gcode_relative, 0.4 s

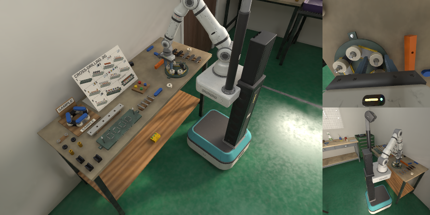R 467 154 38, 1 0 -100, 100 2 1, 49. Base. Camera -546 1135 1136, 51 -43 -75, -71 -70 -8

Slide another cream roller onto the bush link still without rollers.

G91 G1 X-5.7 Y5.8 Z33.7 A0.0 B0.0 C0.0 S53.8
